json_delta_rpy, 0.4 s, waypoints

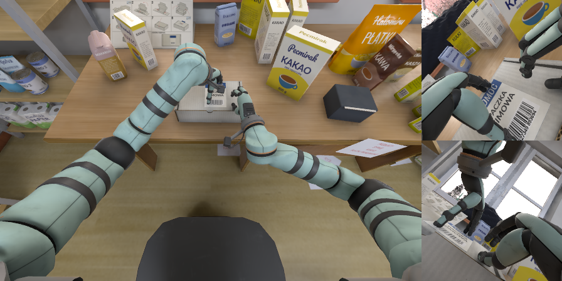R 559 -77 849, 75 24 -62, 64 -1 77, 19, tips 13 24 104, 18 55 105, 4 56 105. L 609 -12 839, 3 -7 -100, -93 37 -6, 81, tips 11 11 103, 18 -92 103, 3 -93 104. Base. Head 0 48. Camera 192 0 1250, 47 0 -88, 0 -100 0

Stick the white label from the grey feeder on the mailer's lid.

{"right": {"position": {"x": 0.7, "y": -0.2, "z": -1.0}, "grip": 0.28, "thumb": {"thumb_x": -2.0, "thumb_y": -4.0, "thumb_z": 0.0}, "index": {"index_x": 0.0, "index_y": 0.2, "index_z": 0.0}, "middle": {"middle_x": 0.0, "middle_y": 0.2, "middle_z": 0.1}}, "left": {"position": {"x": -7.3, "y": -0.7, "z": -5.7}, "rotation": {"roll": -0.3, "pitch": -0.5, "yaw": -0.5}, "thumb": {"thumb_x": 2.4, "thumb_y": -6.5, "thumb_z": 2.0}, "index": {"index_x": -0.4, "index_y": 5.2, "index_z": 2.2}, "middle": {"middle_x": 0.1, "middle_y": 3.9, "middle_z": 0.4}}}
